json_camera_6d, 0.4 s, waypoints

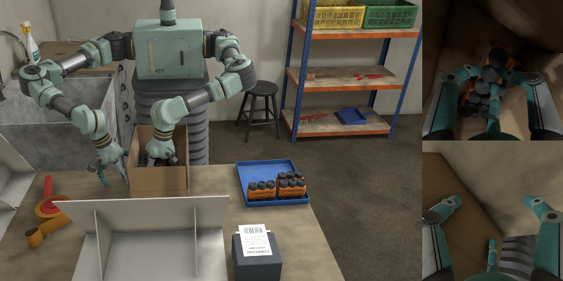R -310 130 1295, 31 80 51, -52 -31 80, 120, tips 0 -68 146, 58 34 147, -59 34 147. L -186 118 1242, -20 87 46, -45 33 -83, 30, tips 0 21 144, 26 -15 147, -17 -5 143. Base. Camera 1695, 0 -85 -53
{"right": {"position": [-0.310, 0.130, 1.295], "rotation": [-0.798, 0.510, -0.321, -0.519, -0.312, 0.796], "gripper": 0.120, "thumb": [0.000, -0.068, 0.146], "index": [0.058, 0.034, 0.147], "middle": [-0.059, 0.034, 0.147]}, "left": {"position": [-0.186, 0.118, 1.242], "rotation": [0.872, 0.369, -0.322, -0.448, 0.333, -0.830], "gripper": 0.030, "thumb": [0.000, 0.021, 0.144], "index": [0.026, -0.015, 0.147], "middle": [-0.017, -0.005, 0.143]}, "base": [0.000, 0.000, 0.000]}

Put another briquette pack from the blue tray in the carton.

{"right": {"position": [-0.310, 0.130, 1.296], "rotation": [-0.798, 0.509, -0.322, -0.520, -0.312, 0.795], "gripper": 0.120, "thumb": [0.000, -0.068, 0.146], "index": [0.059, 0.034, 0.147], "middle": [-0.060, 0.034, 0.147]}, "left": {"position": [-0.206, 0.128, 1.246], "rotation": [0.868, 0.383, -0.315, -0.444, 0.319, -0.837], "gripper": 0.015, "thumb": [0.000, 0.015, 0.142], "index": [0.009, -0.003, 0.139], "middle": [-0.007, -0.007, 0.140]}, "base": [0.000, 0.000, 0.000]}
